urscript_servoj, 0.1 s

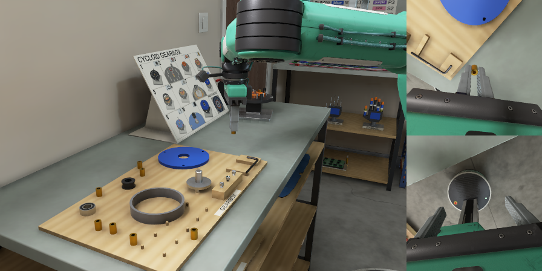R joints 142 42 -100 125 -44 89 -100, 347 -138 377, 0 1 -100, 0 -100 -1, 110. L joints 106 63 -113 117 -87 79 -87, 503 328 94, -1 0 -100, 66 -75 -1, 12. Torso joints 619. Base. Camera -23 1126 403, 59 -74 -33, -78 -62 0
servoj([2.4818, 0.7307, -1.7442, 2.1846, -0.7673, 1.5596, -1.7491]) # right
rq_move(0) # right
servoj([1.8465, 1.1045, -1.9744, 2.0353, -1.5269, 1.3853, -1.5134]) # left
rq_move(228) # left
set_torso([0.619])
set_base([0.000, 0.000, 0.0000])

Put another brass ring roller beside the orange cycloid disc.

servoj([2.4827, 0.7311, -1.7433, 2.1831, -0.7656, 1.5611, -1.7498]) # right
servoj([1.8544, 0.9739, -1.9669, 1.9972, -1.4868, 1.3611, -1.5005]) # left
rq_move(255) # left
set_torso([0.618])
set_base([0.000, 0.000, -0.0004])
